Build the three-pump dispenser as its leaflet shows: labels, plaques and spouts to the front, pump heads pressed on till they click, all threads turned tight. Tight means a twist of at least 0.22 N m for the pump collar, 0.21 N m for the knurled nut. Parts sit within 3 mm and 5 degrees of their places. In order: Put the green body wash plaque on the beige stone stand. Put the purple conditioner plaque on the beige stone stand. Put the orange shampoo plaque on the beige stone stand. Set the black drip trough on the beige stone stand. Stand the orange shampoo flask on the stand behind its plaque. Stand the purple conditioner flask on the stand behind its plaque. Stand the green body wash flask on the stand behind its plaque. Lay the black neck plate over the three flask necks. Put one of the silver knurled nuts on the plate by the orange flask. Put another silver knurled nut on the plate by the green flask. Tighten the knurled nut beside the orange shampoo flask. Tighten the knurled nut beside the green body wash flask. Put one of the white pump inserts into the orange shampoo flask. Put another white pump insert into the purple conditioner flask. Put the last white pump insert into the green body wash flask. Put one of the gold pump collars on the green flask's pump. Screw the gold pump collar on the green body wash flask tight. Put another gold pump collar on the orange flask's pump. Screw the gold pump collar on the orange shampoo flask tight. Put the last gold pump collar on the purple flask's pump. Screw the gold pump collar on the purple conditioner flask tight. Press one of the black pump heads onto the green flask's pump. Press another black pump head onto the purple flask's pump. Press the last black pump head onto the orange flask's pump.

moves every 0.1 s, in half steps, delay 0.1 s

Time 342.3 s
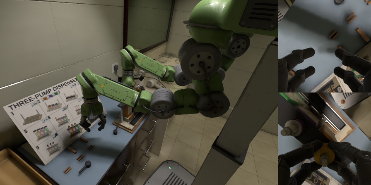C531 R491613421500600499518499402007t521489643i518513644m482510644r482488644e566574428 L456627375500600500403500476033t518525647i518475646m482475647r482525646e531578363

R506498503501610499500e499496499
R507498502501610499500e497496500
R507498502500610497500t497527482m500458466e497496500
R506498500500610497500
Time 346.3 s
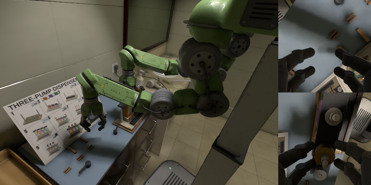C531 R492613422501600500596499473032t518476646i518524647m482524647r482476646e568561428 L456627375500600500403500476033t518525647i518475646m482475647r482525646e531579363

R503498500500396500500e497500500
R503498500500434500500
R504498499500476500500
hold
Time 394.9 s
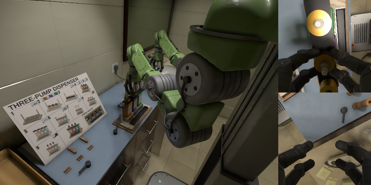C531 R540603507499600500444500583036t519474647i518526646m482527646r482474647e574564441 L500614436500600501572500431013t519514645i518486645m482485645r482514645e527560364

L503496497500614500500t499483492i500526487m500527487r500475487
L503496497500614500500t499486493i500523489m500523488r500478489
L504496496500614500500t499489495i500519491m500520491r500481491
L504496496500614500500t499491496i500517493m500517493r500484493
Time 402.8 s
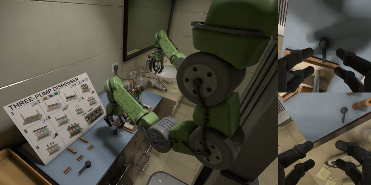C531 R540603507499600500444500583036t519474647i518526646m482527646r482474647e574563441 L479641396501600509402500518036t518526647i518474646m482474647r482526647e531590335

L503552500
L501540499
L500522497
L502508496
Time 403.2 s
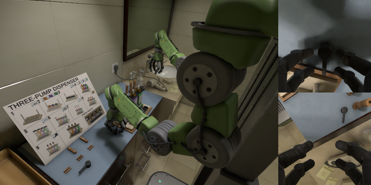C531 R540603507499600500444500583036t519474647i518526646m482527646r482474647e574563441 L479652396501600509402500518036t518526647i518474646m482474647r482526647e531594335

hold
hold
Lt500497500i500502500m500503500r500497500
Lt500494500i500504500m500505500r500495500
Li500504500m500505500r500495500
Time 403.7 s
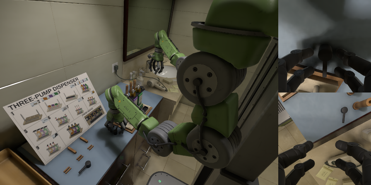C531 R540603507499600500444500583036t519474647i518526646m482527646r482474647e574563441 L480652396501600509402500518036t518526647i518474646m482474647r482526647e531594334

Lt500494500i500504500m500505500r500495500
L501498499t500494500i500504500m500505500r500495500
Lt500494500i500504500m500505500r500495500
L501498499500502500500t500494500i500504500m500505500r500495500
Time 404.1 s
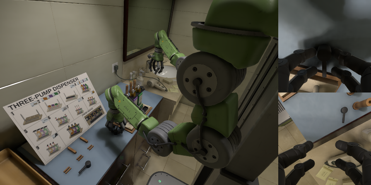C531 R540603507499600500444500583036t519474647i518526646m482527646r482474647e574563441 L480652396501600509402500518023t518518647i518479646m482480647r482519647e531594334

Lt500500499i500499500m500505500r500495500
Lm500505500r500495500
L500500497t500501499m500505500r500495500
Lm500505500r500495500
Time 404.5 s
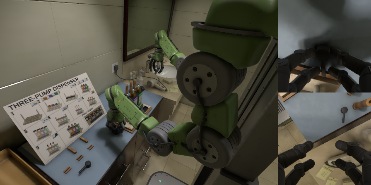C531 R540603507499600500444500583036t519474647i518526646m482527646r482474647e574563441 L480652396501600509402500519022t518516647i518478647m482486647r482514647e531594334

Lm500505500r500495500
Li500501500m500501499r500498499
Lt500493498i500510497m500510495r500490495
Lt500487495i500520493m500519490r500481490
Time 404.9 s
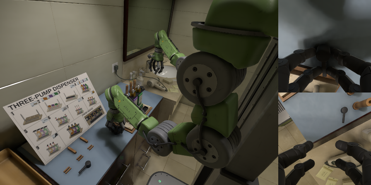C531 R540603507499600500444500583036t519474647i518526646m482527646r482474647e574563441 L479652396501600509402500518023t518517646i518478647m482489647r482511647e531594334

Lt500483493i500524490m500524487r500476487
L501494499
L504470496500506500500m500523488
L515446492499516501500t500485493
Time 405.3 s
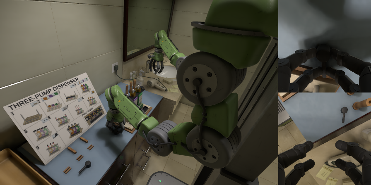C531 R540603507499600500444500583036t519474647i518526646m482527646r482474647e574563441 L479652396501600509402500518017t518514646i518481646m482491646r482509646e531594334

L542440484499532501500
L571446474499544501500
L588460469497550503500
L595472468496552501500e540502455
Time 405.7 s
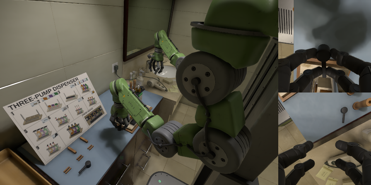C531 R540603507499600500444500583036t519474647i518526646m482527646r482474647e574563441 L488640393502600508408499539017t518514646i518481646m482491646r482509646e536591330

L596474475497552500500e532498458
L593468489497552500500
L580456516497550497500
L565446541497552497500
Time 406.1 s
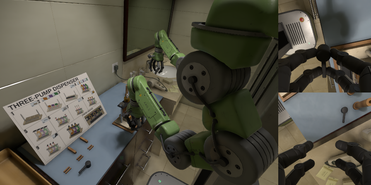C531 R540603507499600500444500583036t519474647i518526646m482527646r482474647e574563441 L508633389502600505429498571017t518514646i518481646m482491646r482509646e544590321

L542440564497552497500
L523440579499550499500
L509440584499550499500
L500442584499550499500
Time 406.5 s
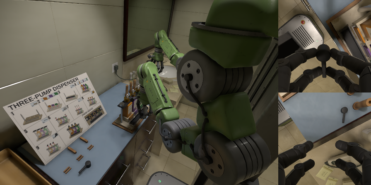C531 R540603507499600500444499583036t519474647i518526646m482527646r482474647e574563441 L518621402504600502461500592017t518514646i518481646m482491646r482509646e540583332

L498442583500550497500
L498442583501550499500
L498442583501550499500
L498444583503550497500
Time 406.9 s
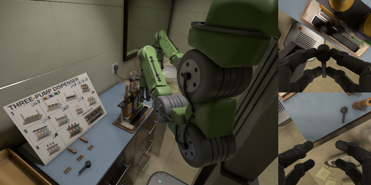C531 R540603507499600500444499583036t519474647i518526646m482527646r482474647e574563441 L517609421506600498498502600017t518514646i518481646m482491646r482509646e534572352

L496446585502550496500
L498454583502550496500
Re499502501 L497482568503542497500e487468566
L498512545504530499500e492496542
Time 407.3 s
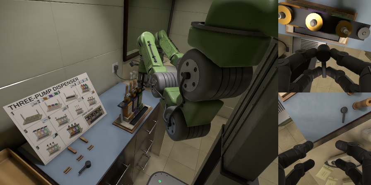C531 R540603507499600500444499583036t519474647i518526646m482527646r482474647e574563441 L516598439507600495536502593017t518514646i518481646m482491646r482509646e530559371

L499518520503516500500
L500508503
hold
hold
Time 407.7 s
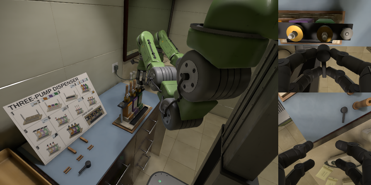C531 R540603507499600500444500583036t519474647i518526646m482527646r482474647e574564441 L516600446507600495549501587017t518514646i518481646m482491646r482509646e529558377

hold
hold
hold
L500502497m500522489r500478489
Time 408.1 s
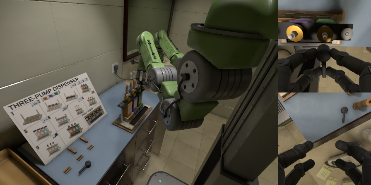C531 R540603507499600500444500583036t519474647i518526646m482527646r482474647e574564441 L516600446507600495549500587017t518514646i518481646m482491646r482509646e529558377

hold
hold
hold
L486496505500508497500
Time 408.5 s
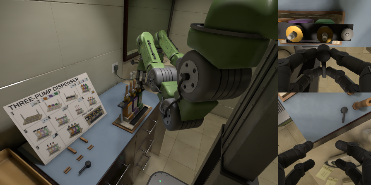C531 R540603507499600500444500583036t519474647i518526646m482527646r482474647e574564441 L516600446507600495549500587017t518514646i518481646m482490646r482509646e529559377

L472496514502516496500
L478502512
L493512501
L502512496
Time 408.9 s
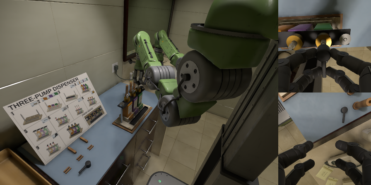C531 R540603507499600500444500583036t519474647i518526646m482527646r482474647e574564441 L512600449509599495555499584017t518514646i518481646m482490646r482509646e527558380

L503512494
L502510496
L502512496
hold
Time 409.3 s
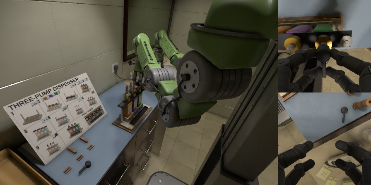C531 R541603507499600500444499583036t519474647i518526646m482527646r482474647e574564441 L512603448509600496555499584017t518514646i518481646m482490646r482509646e527561379

L500508497
Lt500484492
hold
Lt500480490i500529487m500528485r500473485
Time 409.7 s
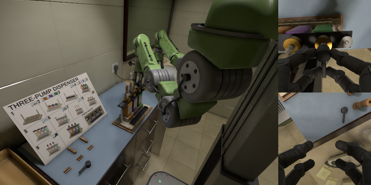C531 R540603507499600500444500583036t519474647i518526646m482527646r482474647e574564441 L512604448508600496555499584017t518514646i518481646m482490646r482509646e527561379

Lt500469480i500544471m500543468r500458468
Lt500462472i500552459m500550455r500451455
hold
L502506496499500499500m500550455
L500512497497500497500i500552459
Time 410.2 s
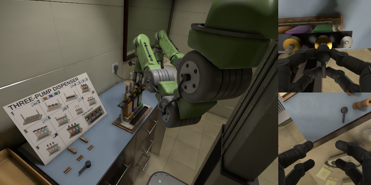C531 R540603507499600500444500583036t519474647i518526646m482527646r482474647e574564441 L512604448509600496555499584016t519513645i518481645m482491645r482508645e527561379

L500516497497498494500
L500522497497498494500
L500526497495498494500
L500522497496498496500
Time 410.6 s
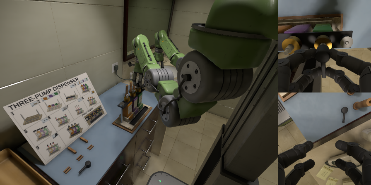C531 R541603507499600500444499583036t519474647i518526646m482527646r482474647e574564441 L512605449511599495554498584015t519512644i518481645m482491645r482507645e526561380

Lt499464475i500552460m500550454r500452454
L500520494
hold
L500518494t500471482i500543473m500542468r500459468
L500510494t500489495i500517494m500517492r500484492
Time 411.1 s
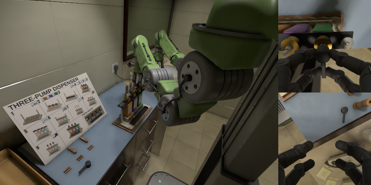C531 R541603507499600500444499583036t519474647i518526646m482527646r482474647e574564441 L512605449512599495553498585015t518512644i518481645m482491645r482507645e525561380

L499502496t500501500i500500501m500500501r500500501
L499500496t500501500i500499500m500499500r500501500
Lt500501500i500499500m500499500
Lt500501500i500499500m500499499r500501499
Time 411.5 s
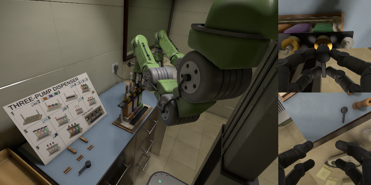C531 R540603507499600500444500583036t519474647i518526646m482527646r482474647e574564441 L512605449512599494553499585020t518515645i518479646m482489647r482510646e525560380

L502494496t500505500i500495500m500493499r500506499
L499468496500492500500t500512501i500490501m500484500r500517500
L490440495499478501500t500512502i500492501m500487501
L459438494494450505500t500506502i500497501r500510501
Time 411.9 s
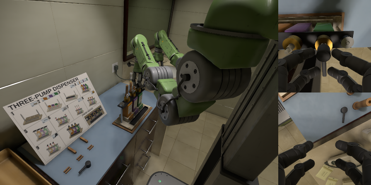C531 R540603507499600500444500583036t519474647i518526646m482527646r482474647e574564441 L511603449513599494551499586031t518521645i518474646m482482646r482516645e525558380

L425452492491424508500t500500501i500501500
L401472493491412508500i500503500
L394488491491410508500i500503500e446478512
L393500484491410508500e447490507
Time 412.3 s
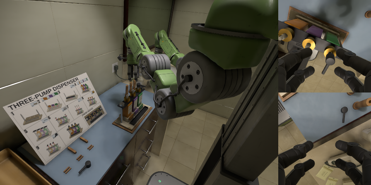C531 R541603507499600500444499583036t519474647i518526646m482527646r482474647e574564441 L497592448511599494504505600039t518526647i518471647m482474647r482526646e518546381

Re500498503 L396504475494410508500e448500499
L406510459494408508500e455508484
L416518441494408508500e466514469
L434526422494410508500e480528454
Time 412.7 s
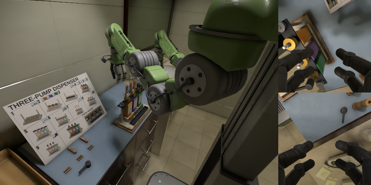C531 R540603507499600500444500583036t519474647i518526646m482527646r482474647e574564441 L474594443510599495439510579036t518526647i518474647m482474647r482526646e508546380

L450530410493410507500e491538443
L466534404493410507500e502540436
L478536401494408505500
L486538399494408505500
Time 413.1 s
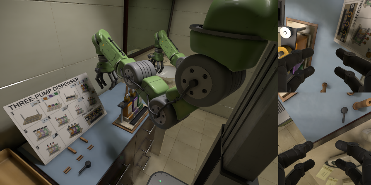C531 R540603507499600500444500583036t519474647i518526646m482527646r482474647e574564441 L462600425508600497403508522036t518526647i518474647m482474647r482526646e506553368

Re499500501 L489538396494410505500e522536432
L489538396494410505500
Re499498501 L491538398496410504500e523548439
Re499496501 L489536399496410504500e520558444
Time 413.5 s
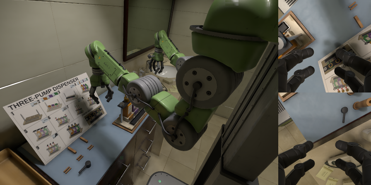C531 R540604507499600500444500583036t519474647i518526646m482527646r482474647e574563441 L459609403505600498411504454036t518526647i518474647m482474647r482526646e511560352

Re499496501 L488538397497408503500e521558449
L488538397497408503500e524546449
Re499502501 L491540398497408503500e525538453
Re499498501 L489538399497410503500e525538456
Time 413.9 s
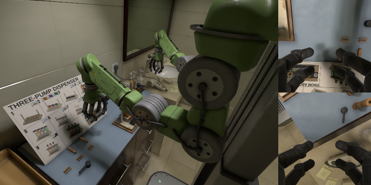C531 R540603507499600500444500583036t519474647i518526646m482527646r482474647e574563441 L457617381503600499461501408036t518526647i518474647m482474647r482526646e517572339

L489538399497410503500e523532460
L489538399497408503500e526524463
Re498512504 L489540399500408503500e514508482
L489542402500410503500
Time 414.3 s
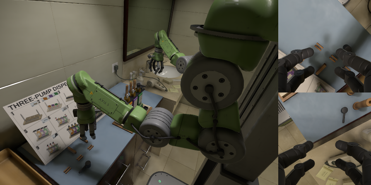C531 R540603507499600500444500583036t519474647i518526646m482527646r482474647e574563441 L454625359502600500528500404036t518526647i518474647m482474647r482526646e523579330

L492550408500414503500
L495556432500426503500
L498556462500446503500
L499536484499472501500
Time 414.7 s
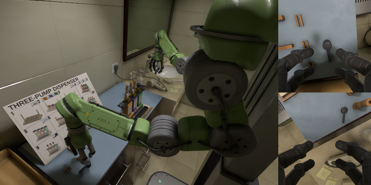C531 R540603507499600500444499583036t519474647i518526646m482527646r482474647e574564441 L452634342500600501576500435036t518526647i518474647m482474647r482526646e527582325

L500512494499490501500
hold
hold
hold
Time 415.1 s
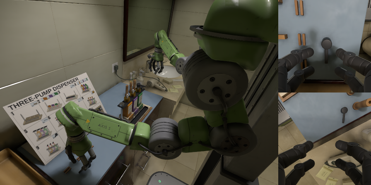C531 R540603507499600500444500583036t519474647i518526646m482527646r482474647e574564441 L452641339499600501587501451036t518526647i518474647m482474647r482526646e528583324

hold
hold
L503498500
hold
hold
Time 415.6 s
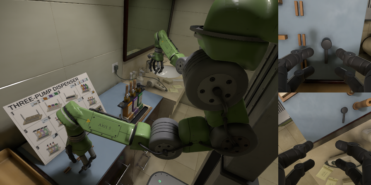C531 R540603507499600500444500583036t519474647i518526646m482527646r482474647e574564441 L452641339499600501587501451036t518526647i518474647m482474647r482526646e528583324

hold
L504526499
L507550499499498499500
L507552499
L503540497
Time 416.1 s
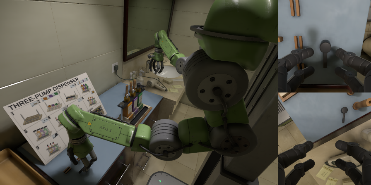C531 R540603507499600500444500583036t519474647i518526646m482527646r482474647e574564441 L453646339500600500588500452036t518526647i518474647m482474647r482526646e529585324

L503524497
hold
hold
hold
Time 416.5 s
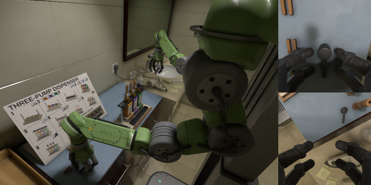C531 R540603507499600500444500583036t519474647i518526646m482527646r482474647e574564441 L453652339500600500588500452036t518526647i518474647m482474647r482526646e529587324

Lt500495500i500505500m500505500r500495500e496510501
hold
Lt500495500i500505500m500505500r500495500
Lt500495500i500505500m500505500r500495500
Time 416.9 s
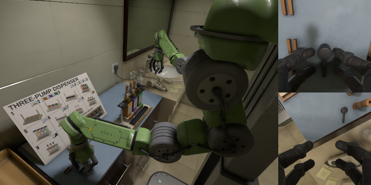C531 R540603507499600500444500583036t519474647i518526646m482527646r482474647e574564441 L453652339500600500588500452029t518522647i518477647m482477647r482523646e529588324

Lt500495500i500505500m500505500r500495500
Lt500495500i500505500m500505500r500495500
Lt500499500i500501500m500505500r500495500
Lm500505500r500495500
